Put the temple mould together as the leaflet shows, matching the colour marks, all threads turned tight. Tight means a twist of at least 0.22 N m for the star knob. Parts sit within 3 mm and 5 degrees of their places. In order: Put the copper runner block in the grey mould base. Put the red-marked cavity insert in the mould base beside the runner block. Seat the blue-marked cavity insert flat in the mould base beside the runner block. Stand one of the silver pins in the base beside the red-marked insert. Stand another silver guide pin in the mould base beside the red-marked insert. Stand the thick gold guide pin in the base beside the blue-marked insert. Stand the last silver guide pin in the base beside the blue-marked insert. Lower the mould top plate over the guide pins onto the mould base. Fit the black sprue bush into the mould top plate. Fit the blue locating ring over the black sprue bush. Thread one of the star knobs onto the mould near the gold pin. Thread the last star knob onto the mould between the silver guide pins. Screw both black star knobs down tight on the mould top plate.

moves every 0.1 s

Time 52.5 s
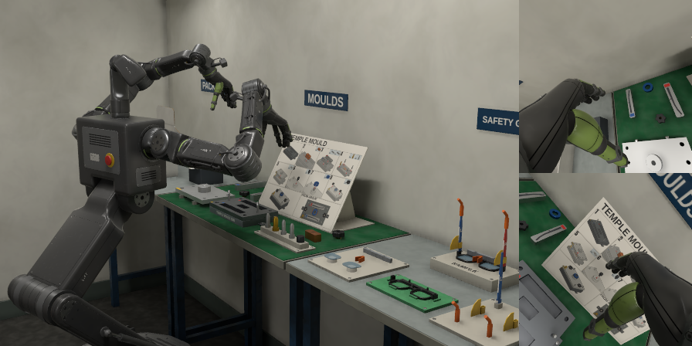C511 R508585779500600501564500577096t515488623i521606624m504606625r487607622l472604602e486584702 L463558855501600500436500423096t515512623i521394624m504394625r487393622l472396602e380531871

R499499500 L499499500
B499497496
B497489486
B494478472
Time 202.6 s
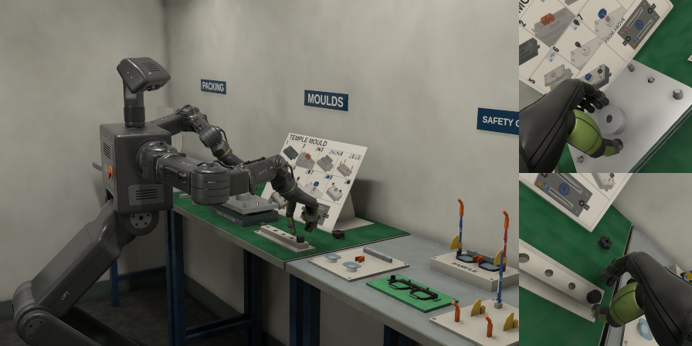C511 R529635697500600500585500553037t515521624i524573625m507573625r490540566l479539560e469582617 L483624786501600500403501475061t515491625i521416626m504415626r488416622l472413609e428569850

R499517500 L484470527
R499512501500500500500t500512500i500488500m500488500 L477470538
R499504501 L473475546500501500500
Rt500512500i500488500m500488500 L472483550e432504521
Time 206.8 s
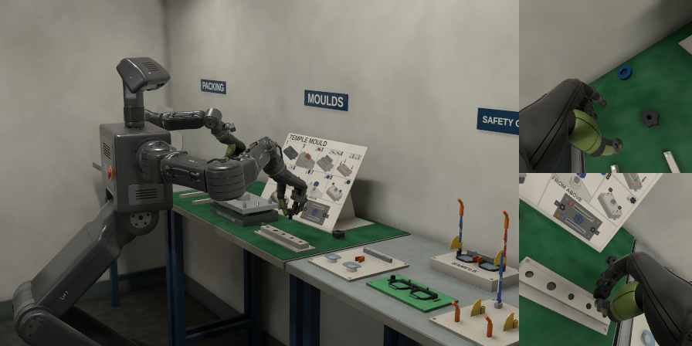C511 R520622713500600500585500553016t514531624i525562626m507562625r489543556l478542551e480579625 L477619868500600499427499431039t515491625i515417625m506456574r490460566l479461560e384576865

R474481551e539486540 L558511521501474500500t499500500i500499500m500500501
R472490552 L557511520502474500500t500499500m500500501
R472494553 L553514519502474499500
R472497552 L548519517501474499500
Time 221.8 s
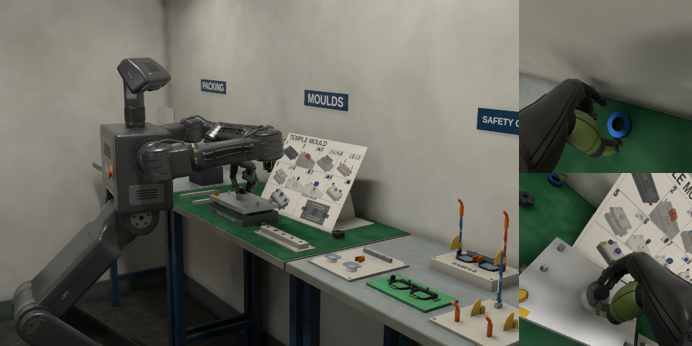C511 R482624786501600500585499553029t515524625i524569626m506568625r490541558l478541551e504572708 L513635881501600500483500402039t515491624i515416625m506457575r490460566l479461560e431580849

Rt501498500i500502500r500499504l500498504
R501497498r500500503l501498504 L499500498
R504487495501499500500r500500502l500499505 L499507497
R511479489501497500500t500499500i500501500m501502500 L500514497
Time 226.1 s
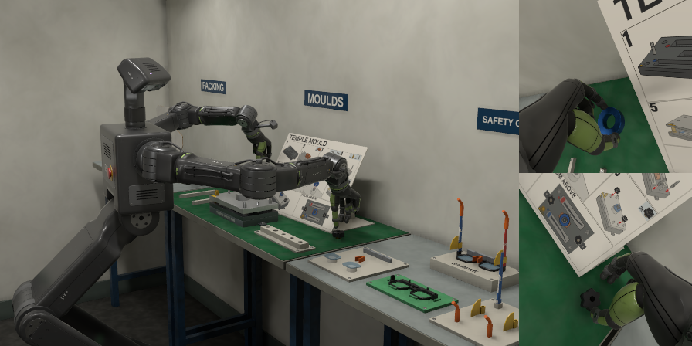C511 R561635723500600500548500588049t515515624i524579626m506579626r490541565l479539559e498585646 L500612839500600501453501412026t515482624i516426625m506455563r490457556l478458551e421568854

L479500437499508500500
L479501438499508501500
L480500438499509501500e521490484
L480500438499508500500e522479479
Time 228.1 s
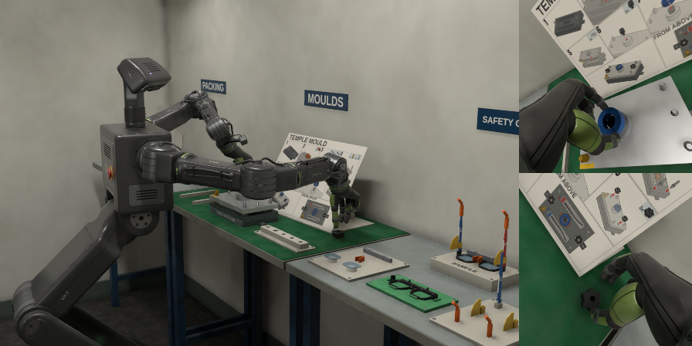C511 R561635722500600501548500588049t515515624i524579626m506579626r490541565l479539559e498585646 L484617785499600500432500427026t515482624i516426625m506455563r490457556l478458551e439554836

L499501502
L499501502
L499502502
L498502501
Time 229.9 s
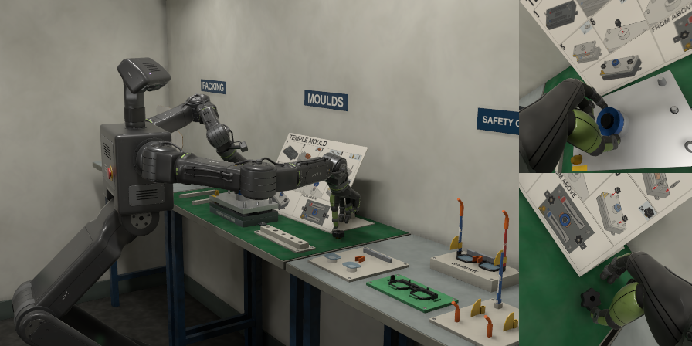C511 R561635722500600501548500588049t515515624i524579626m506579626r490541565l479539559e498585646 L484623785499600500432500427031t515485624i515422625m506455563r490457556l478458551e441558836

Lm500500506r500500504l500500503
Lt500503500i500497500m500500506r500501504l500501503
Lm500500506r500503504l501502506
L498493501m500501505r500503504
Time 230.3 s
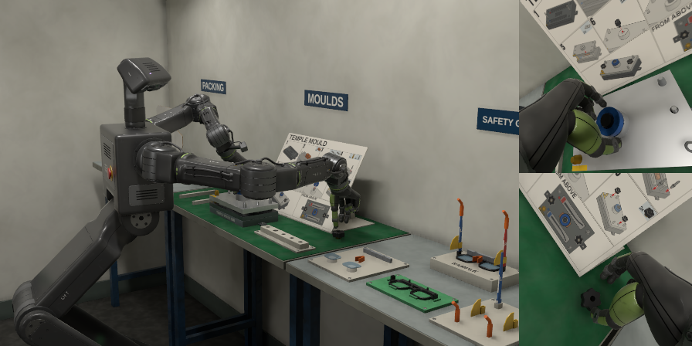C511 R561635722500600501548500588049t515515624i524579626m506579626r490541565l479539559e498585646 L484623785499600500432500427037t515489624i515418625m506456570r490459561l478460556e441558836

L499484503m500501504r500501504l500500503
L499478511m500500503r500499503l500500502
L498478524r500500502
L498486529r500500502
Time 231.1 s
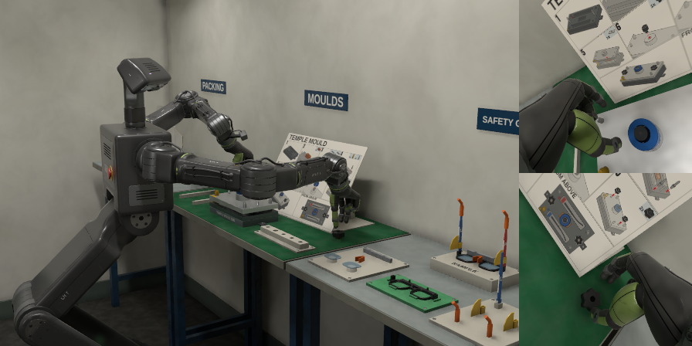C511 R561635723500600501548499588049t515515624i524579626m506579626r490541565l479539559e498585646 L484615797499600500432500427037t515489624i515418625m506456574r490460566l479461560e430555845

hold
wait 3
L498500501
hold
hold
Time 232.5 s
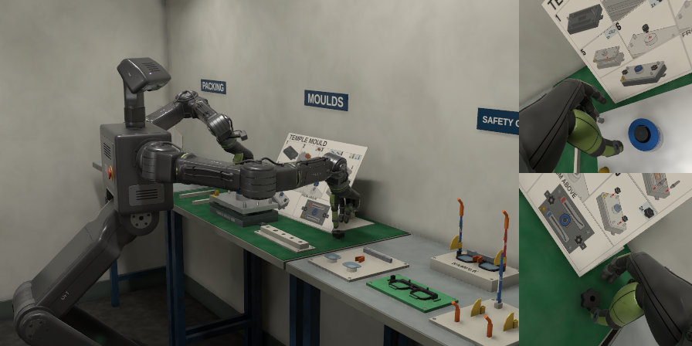C511 R561635722500600501548499588049t515515624i524579626m506579626r490541565l479539559e498585646 L484615798499600500432500427053t515498625i518406626m505452597r490460566l479461560e429555845

Lt500515498i506488498m500444528
Lm502463508
Lm502482500
hold
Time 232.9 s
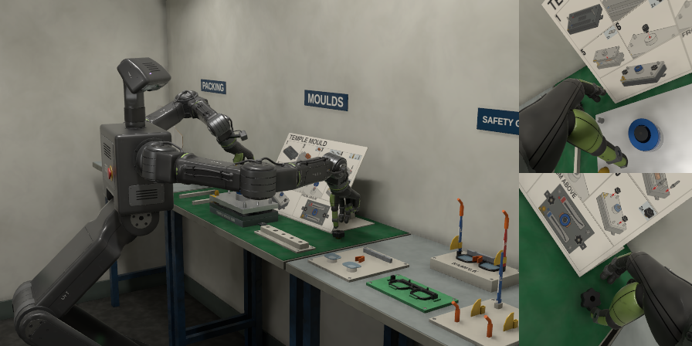C511 R561635722500600501548499588049t515515624i524579626m506579626r490541565l479539559e498585646 L484615798499600500432500427096t515512623i524394624m506397625r490460566l479461560e429555845

L499499502t500492501i500506501m500506500
L498501513499502500500t500484501i500515501m500512500
L498503527499504500500t500484501i500514501m500512500
L498506541499505499500t500487500i500512500m500512500
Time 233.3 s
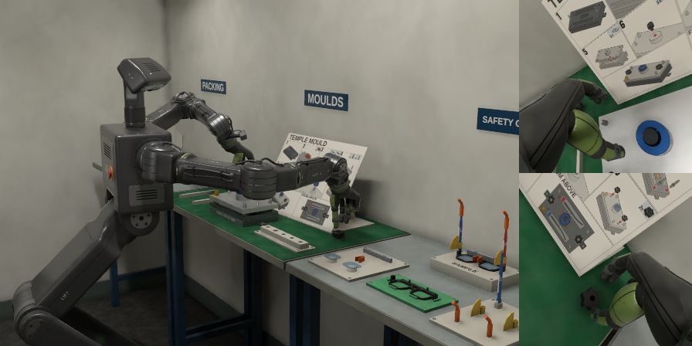C511 R561635722500600501548499588049t515515624i524579626m506579626r490541565l479539559e498585646 L483616803499600500430499429077t515499624i524407625m506406625r490460566l479461560e424557850

L498508551500507499500t500487500i500512500m500512500
L497508557500508500500t500493500i500511500m500512500e451516525
L498508558500508500500t500494500i500504500m500505500e452515520
L498509558500508499500t501500500m500501500e453516516
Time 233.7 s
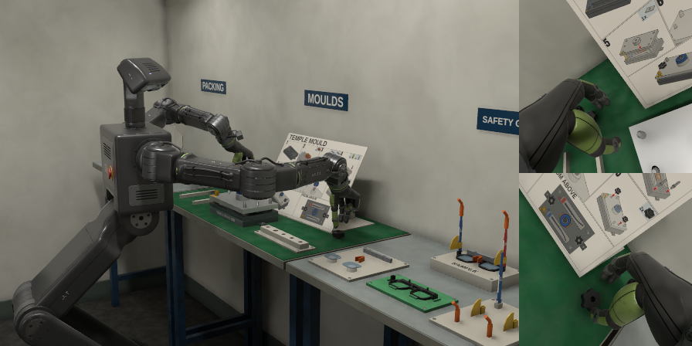C511 R560635723500600501548500588049t515515624i524579626m506579626r490541565l479539559e498585646 L483620828499600500422499437054t515488624i524419626m506419625r490460566l479461560e404565860

L498511558500508499500t500495500i500502500m500501500r500500499l500500499
L498515554500508499500t500498500m500503500r500500501l500501500
L498521548500507499500t500496500r500500499
L499523533500506499500t500501500r500500501
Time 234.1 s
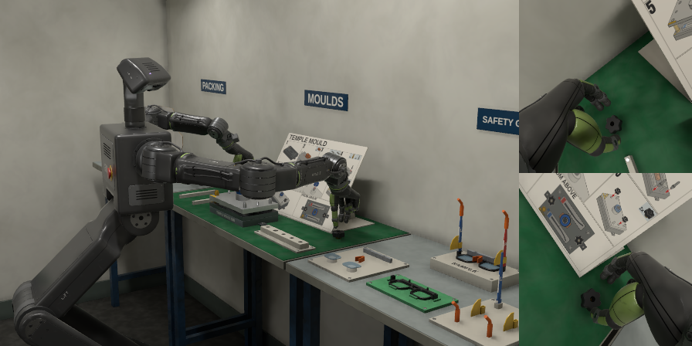C511 R560635723500600501548499588049t515515624i524579626m506579626r490541565l479539559e498585646 L482626849500600499416500445050t515485624i524420626m506420625r490460566l479461559e388572864

L499522517500504500500t500501500
L499513506
L499504501
hold
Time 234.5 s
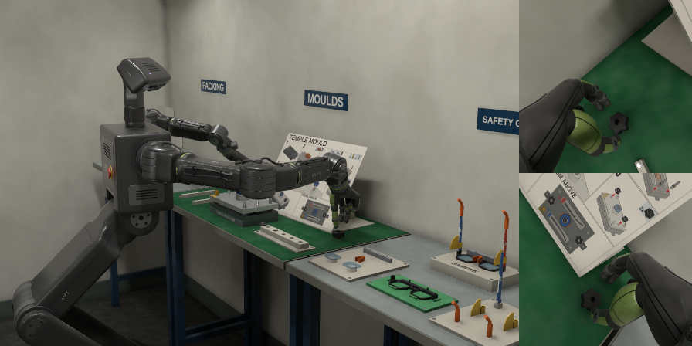C511 R561635723500600500548500588049t515515624i524579626m506579626r490541565l479539559e498585646 L482634857500600499414499450050t515486624i523421626m506421625r490460566l479461560e387575864

hold
hold
hold
L500498499
hold
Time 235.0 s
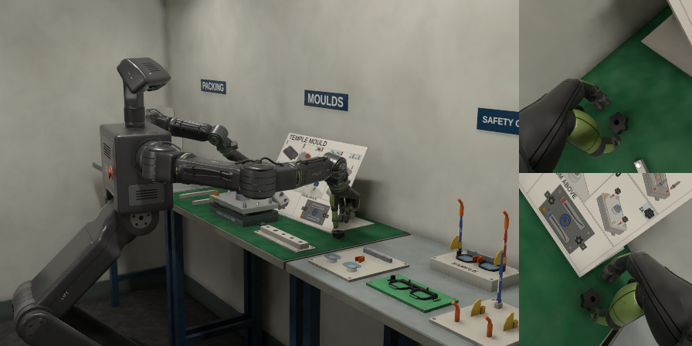C511 R560635723500600500548500588049t515515624i524579626m506579626r490541565l479539559e498585646 L482634856500600499414500449050t515486624i523421626m506421625r490460566l479461560e387575864

L500498499
hold
hold
L499508499501500499500
L498517498
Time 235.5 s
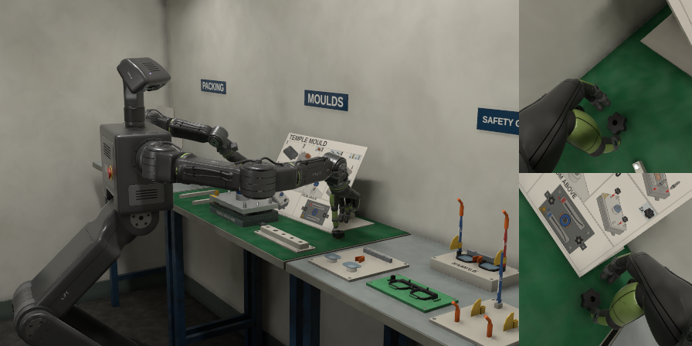C511 R560635723500600500548500588049t515515624i524579626m506579626r490541565l479539559e498585646 L482635856501600500414500449050t515486624i523421626m506421625r490460566l479461560e387575864

L498519498
L499515499
L499509500
Le501498500
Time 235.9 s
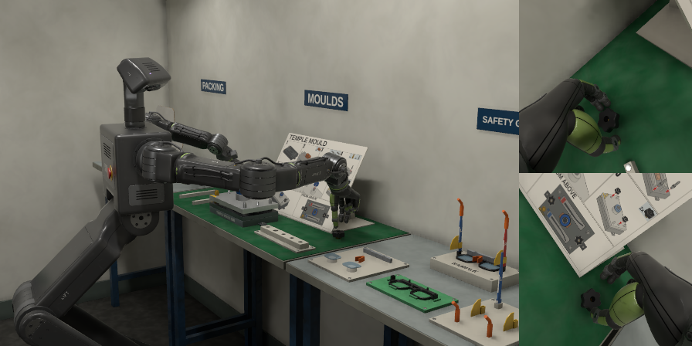C511 R561635723500600500548500588049t515515624i524579626m506579626r490541565l479539559e498585646 L482642856501600500414501449050t515486624i523421626m506421625r490460566l479461560e388578865

hold
Lt500494500i500506500m500506500
Lt500498500i500503500m500503500
Lt500494499i500503499m500503499r500500499l500499499
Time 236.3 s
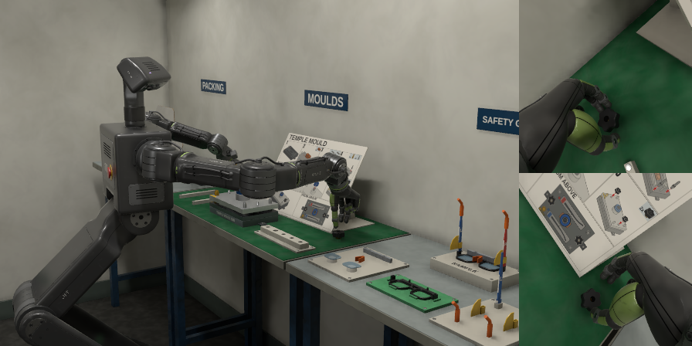C511 R560635723500600500548500588049t515515624i524579626m506579626r490541565l479539559e498585646 L482642856501600500414501449043t515483624i523425626m506425625r490460566l479461560e388577865

Lt500496500i500505500m500505500r500500499l500499500
Lr499500500
Lt500497500r500500501
Lt500496500i500505500m500505500
Lt500497499i500502499m500502499
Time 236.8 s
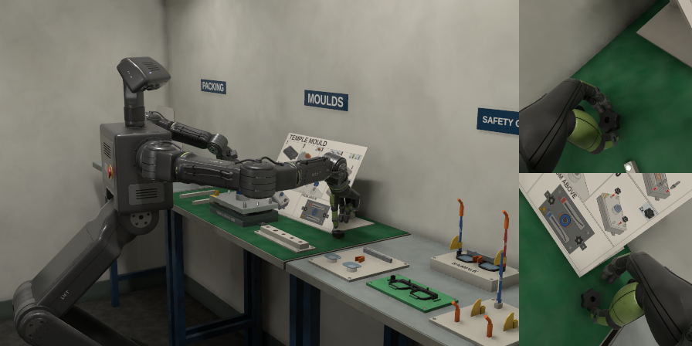C511 R560635723500600500548500588049t515515624i524579626m506579626r490541565l479539559e498585646 L482642856501600500414501449035t515479624i524429626m506429626r490460566l478461560e388577865

Lt501491498i500505498m500504498r500500497l500500498
Lt501484496i499507498m500506497l501500497
Lt501483497m500507498r500500497
Li499508499m500507498r500500497l501499497
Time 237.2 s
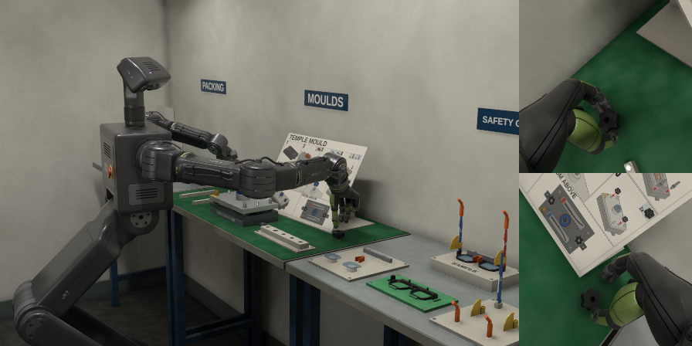C511 R560635723500600500548500588049t515515624i524579626m506579626r490541565l479539559e498585646 L482642856501600500414501449032t515477624i524430625m506430625r490460564l479460557e388577865

Lt501484497m500508498r500500497
Lr500500497l500500498
Lr500500497l500500498
L499497499501499500500
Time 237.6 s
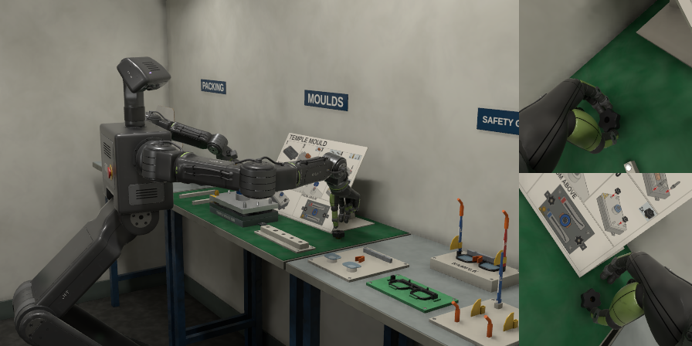C511 R560635723500600500548500588049t515515624i524579626m506579626r490541565l479539559e498585646 L482642856501600500414501449032t515477624i524430625m507430625r490460561l479460555e388577865

L498488495501498500500r500499497l500499498
L497476490500496500500
L495465480500490500500
L493459469500485500500r500499498l500499498e514482497
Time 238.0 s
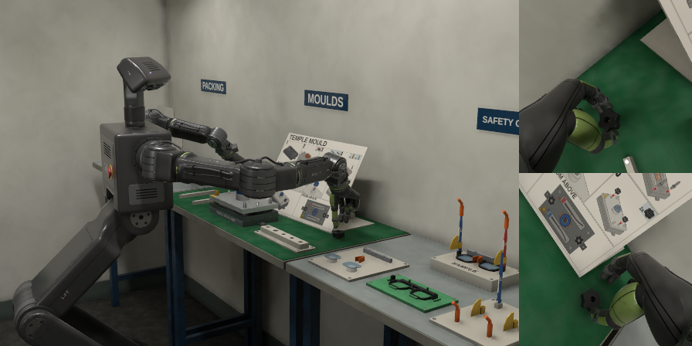C511 R560635723500600500548500588049t515515624i524579626m506579626r490541565l479539559e498585646 L481633851501600501418501442032t515477624i524430625m507430625r490459558l478459552e389574864

L491460458500482500500
L488467451500480501500
L487480446500481501500r499498499
L486492444500482501500e550480482
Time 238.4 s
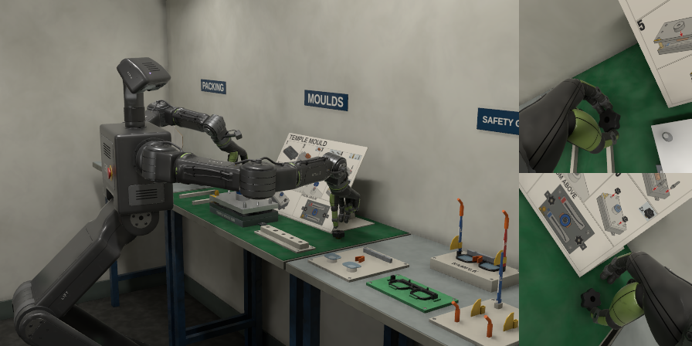C511 R560635723500600500548500588049t515515624i524579626m506579626r490541565l479539559e498585646 L477619831501600500437501422032t515477624i524430625m507430625r490458556l478458551e402566861

L486498443500482501500e556480475
L486501446500483501500e555475468
L488503458500487501500e543474467
L491505472500491501500e528479474
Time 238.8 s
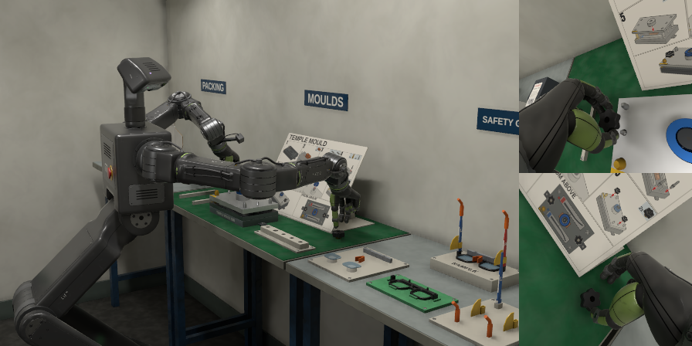C511 R561635722500600501548499588049t515515624i524579626m506579626r490541565l479539559e498585646 L472620808501600501458501409032t515477624i524430625m507430625r490457556l478458551e423555849

L495504486500495501500
hold
hold
hold
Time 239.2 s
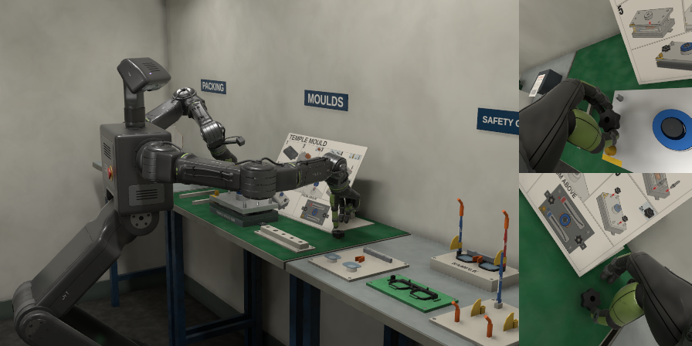C511 R561635723500600501548500588049t515515624i524579626m506579626r490541565l479539559e498585646 L471621805500600501462501408032t515477624i524430625m507430625r490457556l478458551e427553846

hold
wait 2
L498500501
hold
hold
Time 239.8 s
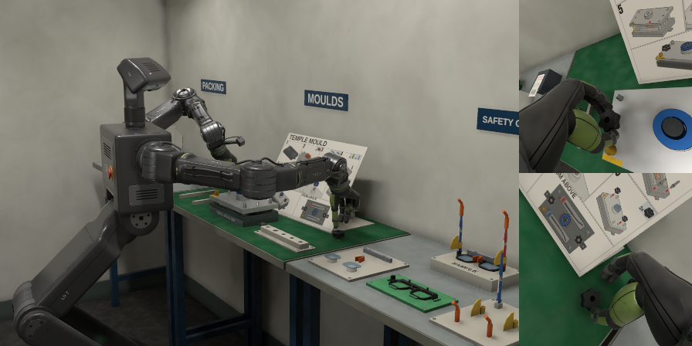C511 R561635722500600501548500588049t515515624i524579626m506579626r490541565l479539559e498585646 L471621805500600501462500408032t515477624i524430625m507430625r490457556l478458551e427553846

L499499500
hold
L499499501499500499500
L500501503498500499500
L500502504498500499500
L499503504t502484496
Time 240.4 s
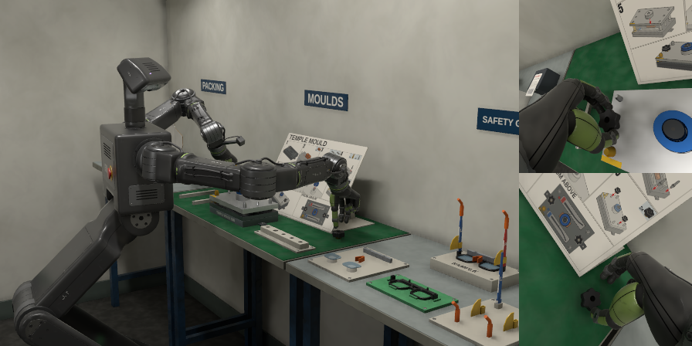C511 R561635722500600501548499588049t515515624i524579626m506579626r490541565l479539559e498585646 L471622805500600499462499408032t515477624i524430625m507430625r490457556l478458551e426554847

L498503503
L498502502
L498501501
L498501501
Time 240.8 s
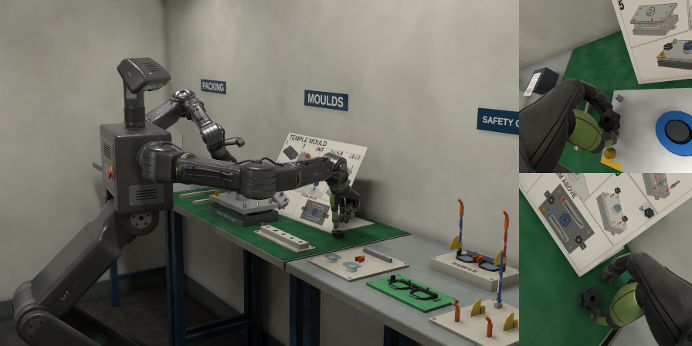C511 R561635722500600501548500588049t515515624i524579626m506579626r490541565l479539559e498585646 L471623806501600498462499408032t516477624i524430625m507430625r490457556l478458551e425555848

L498502501
L499503501
L499503500
L499504500
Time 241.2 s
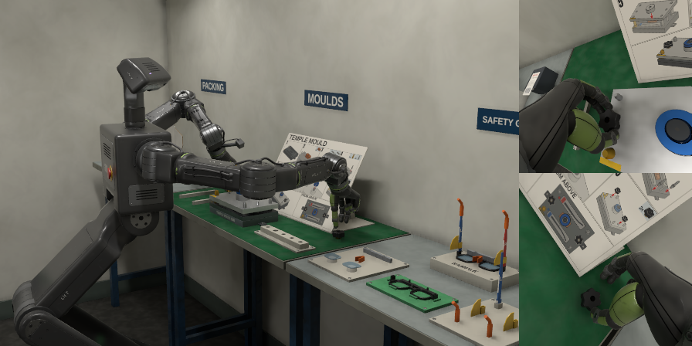C511 R561635722500600501548499588049t515515624i524579626m506579626r490541565l479539559e498585646 L471625806501600499462499408032t516477624i524430625m507430625r490457556l478458551e426556848

L499504500
L499504500
L499503500499500500500
L499499501500500500500
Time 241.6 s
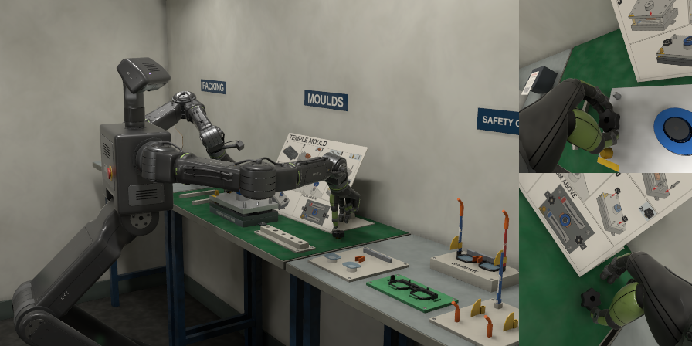C511 R560635722500600501548499588049t515515624i524579626m506579626r490541565l479539559e498585646 L470626806501600498462499408032t516477624i524431625m507431625r490457556l478458551e426556848

L499499501500500500500
hold
hold
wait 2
R498509498500501500500
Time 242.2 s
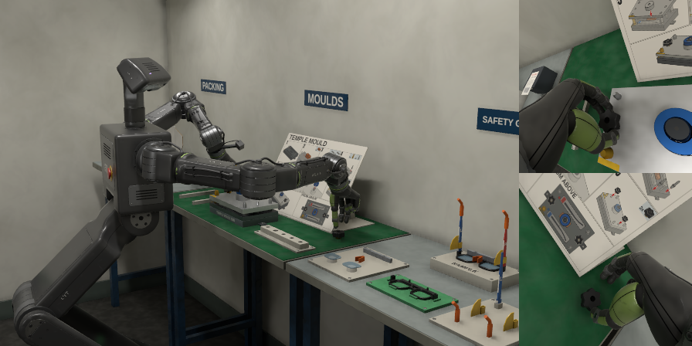C511 R561635722500600501548499588049t515515624i524579626m506579626r490541565l479539559e498585646 L470626806501600499462499408032t516478624i524431625m507431625r490457556l478458551e426556848

R497519496
R497521497499501500500
R498516500
R499509501
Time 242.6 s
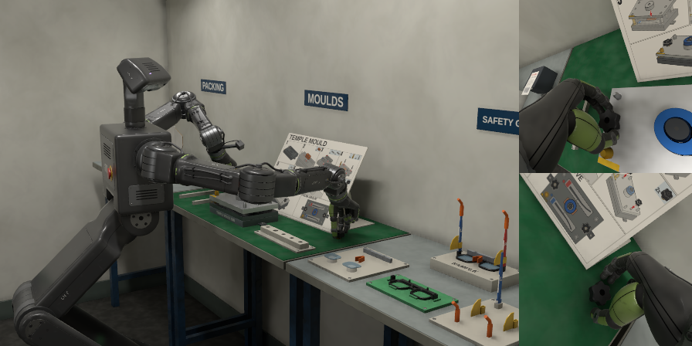C511 R560644721500600500549500587049t515515624i524579626m506579626r490541565l479539559e497588646 L470626806501600499462499408032t516478624i524431625m507431625r490457556l478458551e426556848

hold
hold
Rt500506500i500494500m500494500
Rt500502500i500499500m500499500
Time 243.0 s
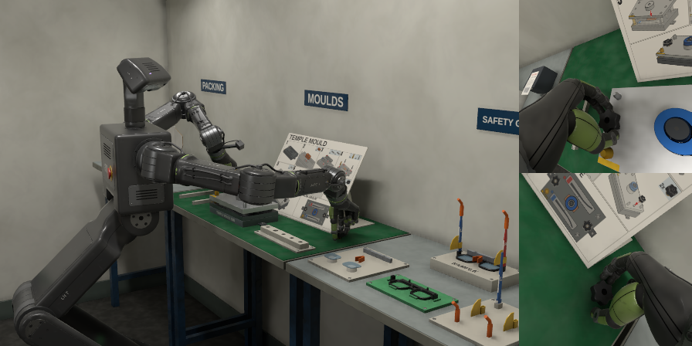C511 R560645721500600500549500587048t515515625i524578626m506578626r490541565l479539559e497589646 L470626806501600499462499408032t516478624i524431625m507431625r490457556l478458551e426556848

Rt501508499i500496499m500496499r500500499l500500499
Rt500505500i500494500m500494500r500500501l500501500
Ri500495500m500495500
Rt500503500i500496500m500495500l500500501
